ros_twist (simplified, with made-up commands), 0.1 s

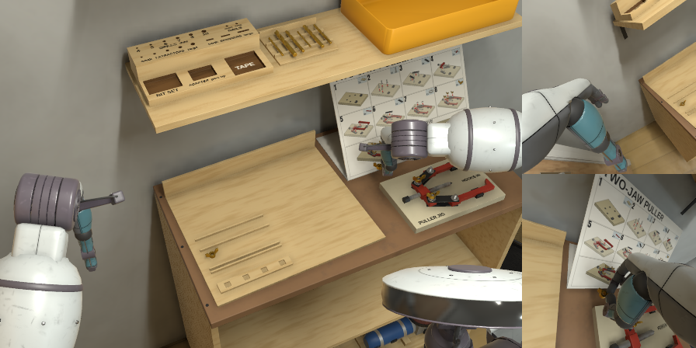R 748 -279 76, 5 -2 -100, 85 -53 5, 0, tips 24 48 133, 28 67 135, 9 55 78. L 643 495 318, 0 0 -100, -100 0 0, 119, tips 22 14 152, 30 -130 154, 6 -130 154. Base. Camera -136 444 1195, 64 -26 -72, -40 -92 -2

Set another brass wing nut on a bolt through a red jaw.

right_twist: {linear: {x: -0.063, y: -0.228, z: 0.002}, angular: {x: -0.02, y: 0.00, z: 0.30}}
right_gripper: {position: 0.000}
right_thumb: {thumb_x: 0.000, thumb_y: 0.000, thumb_z: 0.000}
right_index: {index_x: 0.000, index_y: 0.000, index_z: 0.000}
right_middle: {middle_x: 0.000, middle_y: 0.000, middle_z: 0.000}
left_twist: {linear: {x: 0.000, y: 0.000, z: 0.000}, angular: {x: 0.00, y: 0.00, z: 0.00}}
left_gripper: {position: 0.119}
left_thumb: {thumb_x: 0.000, thumb_y: 0.000, thumb_z: 0.000}
left_index: {index_x: 0.000, index_y: 0.000, index_z: 0.000}
left_middle: {middle_x: 0.000, middle_y: 0.000, middle_z: 0.000}
cmd_vel: {linear: {x: 0.000, y: 0.000}, angular: {z: 0.00}}
